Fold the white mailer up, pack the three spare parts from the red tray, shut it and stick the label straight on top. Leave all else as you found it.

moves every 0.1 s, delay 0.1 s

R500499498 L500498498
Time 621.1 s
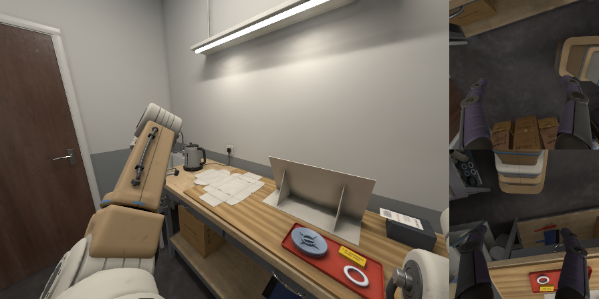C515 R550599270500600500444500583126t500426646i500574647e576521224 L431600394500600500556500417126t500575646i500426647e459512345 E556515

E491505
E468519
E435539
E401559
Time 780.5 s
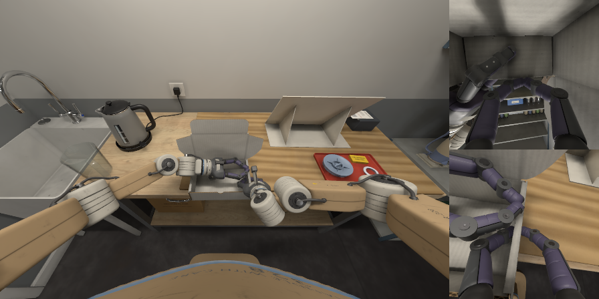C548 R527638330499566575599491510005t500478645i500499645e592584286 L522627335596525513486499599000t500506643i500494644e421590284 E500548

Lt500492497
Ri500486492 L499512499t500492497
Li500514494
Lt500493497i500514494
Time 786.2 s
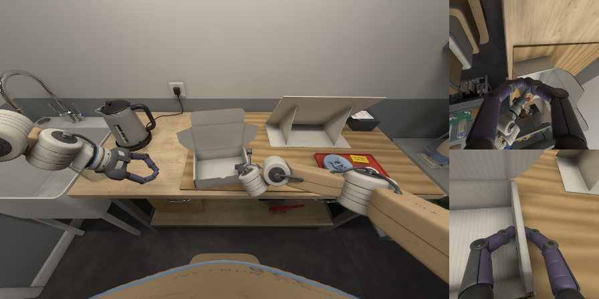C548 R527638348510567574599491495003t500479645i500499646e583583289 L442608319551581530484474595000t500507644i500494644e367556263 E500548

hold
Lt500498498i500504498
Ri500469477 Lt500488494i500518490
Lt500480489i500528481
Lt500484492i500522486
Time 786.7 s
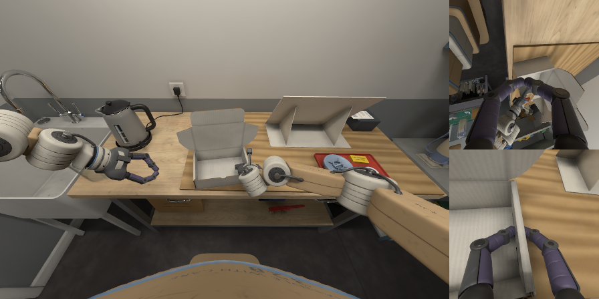C548 R527638348510567574599491495003t500479645i500499646e583583289 L442608319551581530484474595000t500507643i500495644e367556263 E500548

Lt500492496i500513493
Lt500499499i500504498
Lt500504501i500496502
Lt500504501
hold
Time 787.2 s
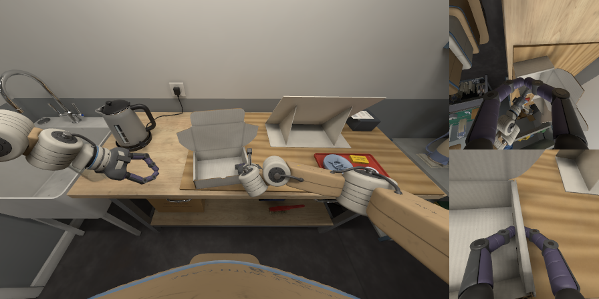C548 R527638348510567574599491495003t500479645i500499646e583583289 L442608319551581530484474595000t500509643i500493645e367556263 E500548

Lt500496498i500506497
Lt500486494i500520489
Lt500479489i500529481
Lt500484492i500522486
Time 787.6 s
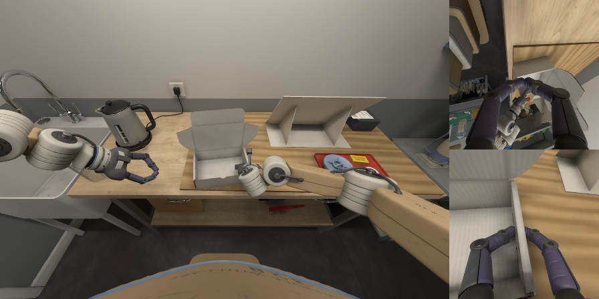C548 R527638348510567574599491495003t500479645i500499646e583583289 L442608319551581530484474595000t500506642i500495644e367556263 E500548

Lt500492496i500513493
Rt500519493i500470478 Lt500499500i500504499
Rt500509497i500484491 Lt500504502i500497502
Rt500499500i500500501 Lt500503501
Rt500498500i500502500
Rt500496500i500504500 Lt500495498i500507497
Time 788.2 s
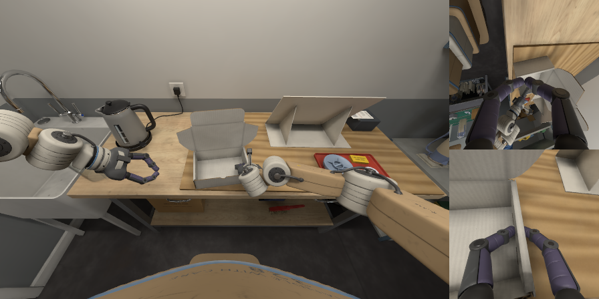C548 R527638348510567574599491495007t500477645i500500647e583583289 L442608319551581530484474595000t500509644i500492646e367556263 E500548

R501499499t500488500i500519499 Lt500486494i500520489
Rt500486501i500525500 Lt500480489i500528481
Rt500491501i500519500 L501499498t500485492i500522486
Rt500501501 Lt500492496i500513493
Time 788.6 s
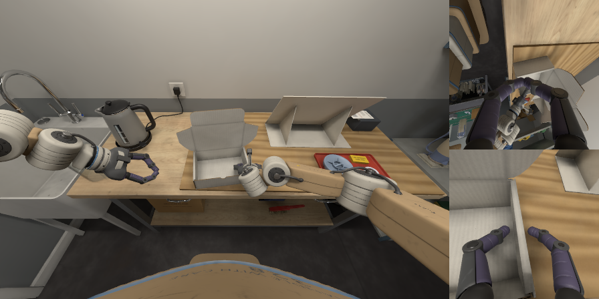C548 R527639348510567574599491495041t500464646i500521646e582584288 L442608319551581530484474595000t500505643i500495644e367556263 E500548

Rt500507500 Lt500499499i500504498
Rt500509500 Lt500504501i500497501
Rt500508500
hold
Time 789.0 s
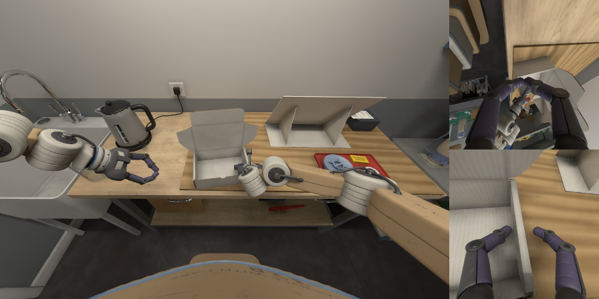C548 R527638348510567574599491495036t500471646i500524646e582584289 L442608319551581530484474595000t500508644i500493645e367556263 E500548

Lt500495498i500506497
Rt500501500 Lt500486494i500519490
Lt500480489i500528482
Lt500485492i500522487
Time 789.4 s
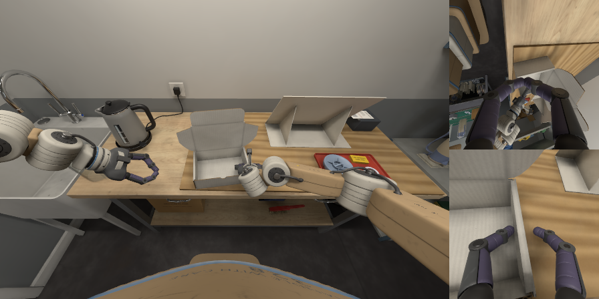C548 R527638348510567574599491495032t500475646i500524646e582584289 L442608319551581530484474595000t500506643i500495644e367556263 E500548

Lt500492496i500513493
Lt500499499i500504498
Lt500504501i500497502
Rt500501500
hold
Lt500494498i500508496
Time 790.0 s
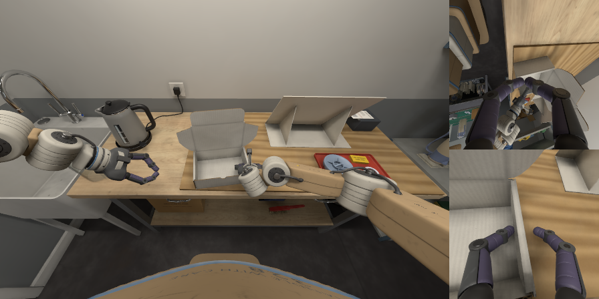C548 R527638348510567574599491495032t500475646i500524646e582584289 L442608319551581530484474595000t500509644i500492646e367556263 E500548

Lt500485493i500521488
Lt500480489i500528482
Lt500487493i500520488
Lt500494497i500510495
Lt500501500i500501500
Lt500503501i500497501
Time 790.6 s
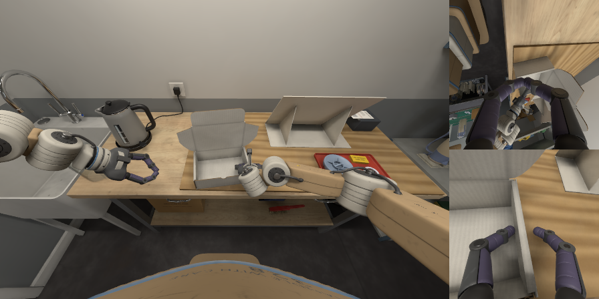C548 R527638348510567574599491495032t500476646i500524646e582584289 L442608319551581530484474595000t500507643i500494644e367556263 E500548

Lt500503501i500497501
hold
Lt500494498i500508497
Lt500485493i500521489
Lt500480489i500528482
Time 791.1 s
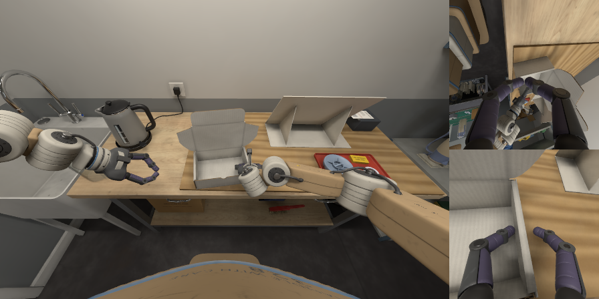C548 R527638348510567574599491495032t500476646i500524646e582584289 L442608319551581530484474595000t500508644i500493645e367556263 E500548

Lt500485492i500521487
R501491501503499502500 Lt500493496i500512493
R501480503506497505500 Lt500500499i500503499
R502476504507497508500 Lt500504501i500497501
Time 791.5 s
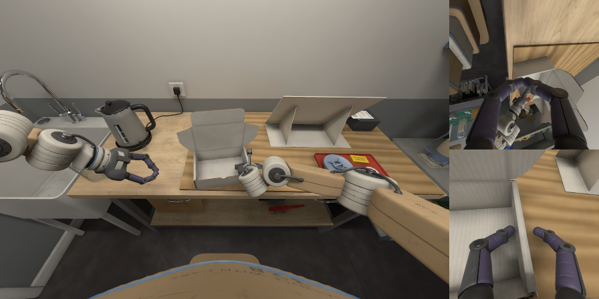C548 R527637348509566575600492495032t500476646i500524646e583583289 L442608319551581530484474595000t500506643i500495644e367556263 E500548

R502477504506499510500
R502479504505501512500
R501479504505501513500 Lt500491496i500512494
R501484503504501510500 Lt500482491i500525486
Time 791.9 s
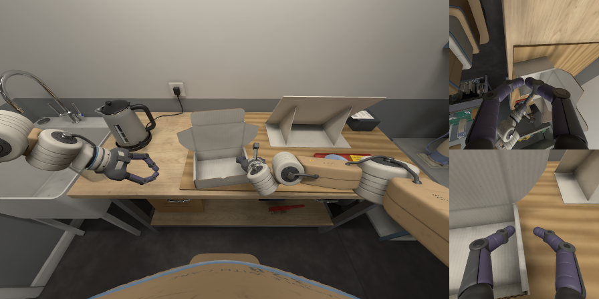C548 R527628350499559581600506497032t500476646i500524646e590575292 L442608319551581530484474595000t500509644i500492645e367556263 E500548

R501493500 Lt500480489i500527482
Lt500488494i500517490
Lt500495497i500508496
Lt500502501i500498501
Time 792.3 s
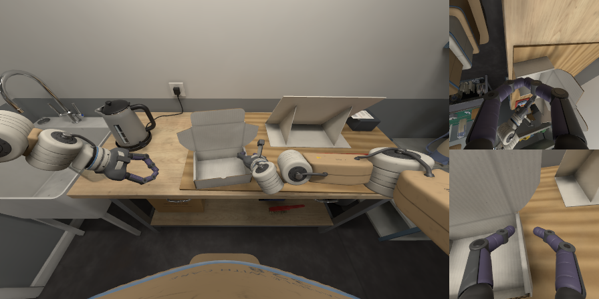C548 R527624351495556583599515496032t500476646i500524646e593570294 L442608319551581530484474595000t500506643i500495644e367556263 E500548

Lt500503501i500497502
Lt500503501
Lt500501500i500501500
Lt500490495i500514492
Lt500481490i500526484
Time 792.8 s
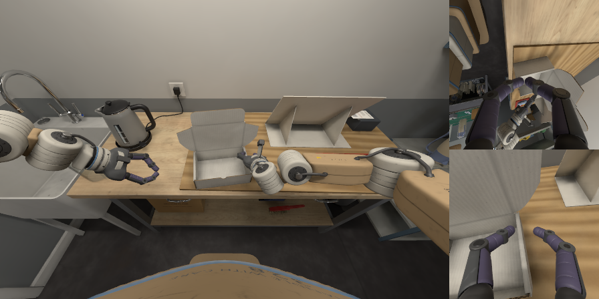C548 R527624351495556583599515496032t500476646i500524646e593570294 L442608319551581530484474595000t500508643i500495644e367556263 E500548

Lt500481490i500525483
Lt500489495i500516491
Lt500496498i500507497
Lt500503501i500498502
Lt500504501i500497502
hold
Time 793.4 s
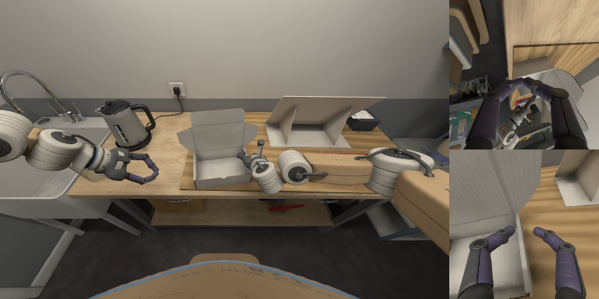C548 R527624351495556583599515496032t500476646i500524646e593570294 L442608319551581530484474595000t500507643i500494644e367556263 E500548

Lt500494497i500508495
Lt500484492i500522487
Lt500480489i500527482
Lt500487494i500519490
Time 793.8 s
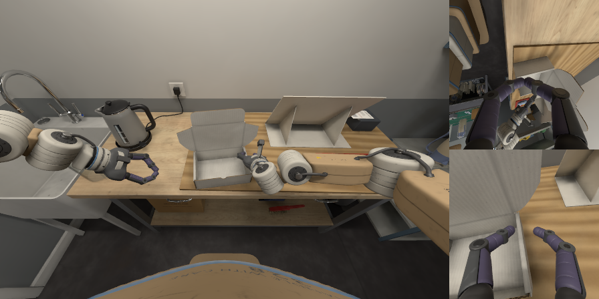C548 R527624351495556583599515496032t500476646i500524646e593570294 L442608319551581530484474595000t500506643i500495644e367556263 E500548

Lt500495498i500509496
Lt500502501i500500501
Lt500504501i500497501
Re496496503
R500498499e491488508 Lt500499499i500501499
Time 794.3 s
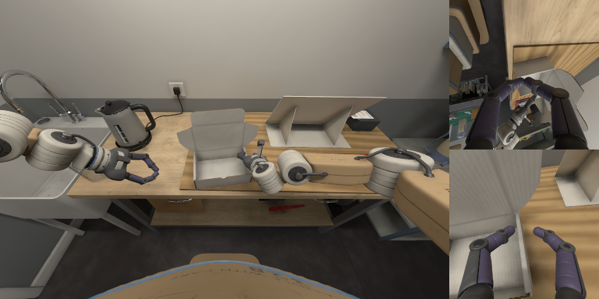C548 R527624351495556582599515496032t500476646i500524646e592570294 L442608319551581530484474595000t500509644i500493645e367556263 E500548

Re487482512 Lt500489495i500515492
Re484479513 Lt500481490i500527484
Re482478512
R501499499e479475512 Lt500490495i500516492
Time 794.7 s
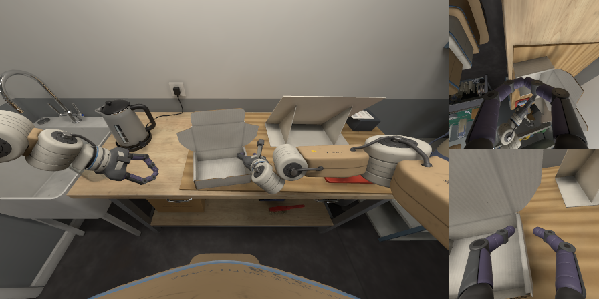C548 R527624351494556583599515496032t500476646i500524646e588564298 L442608319551581530484474595000t500506643i500495643e367556263 E500548

R503499499499501500500t500495500i500505500e479474511 Lt500497498i500506497
R521498497496504501500t500483500i500517500e500481505 Lt500503501i500497502
R542499494491507503500t500472500i500528500e528487497 Lt500503501i500497502
R553500491489509504500t500464500i500536500e540490492
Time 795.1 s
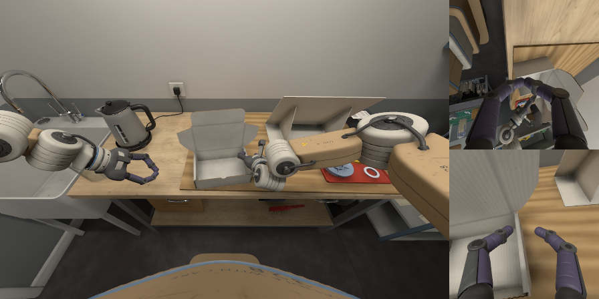C548 R530624351496557582599515494043t500469646i500529646e583554301 L442608319551581530484474595000t500507643i500494644e367556263 E500548

R555499492489509503500t500464499i500538499 Lt500497499i500504498
R552499492489509502500t500476498 Lt500488495i500517491
R551499492489509502500t500489498 Lt500480490i500528482
R552499492490510502500 Lt500483491i500524485
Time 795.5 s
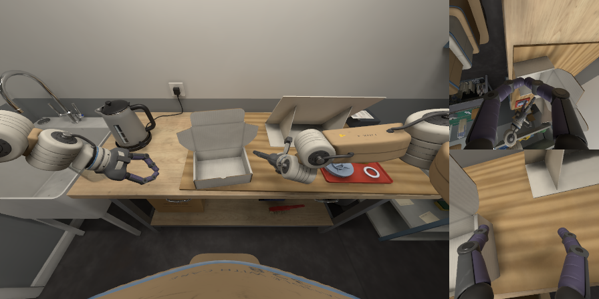C548 R555625347503571570596518477126t500425646i500575646e604548295 L442608319551581530484474595000t500506643i500495644e366555262 E500548

R554499492490510502500 Lt500490495i500516491
R553499493490510502500 Lt500498499i500506497
R552499493490510502500 Lt500504501i500498501
R553499493490510501500 Li500498501
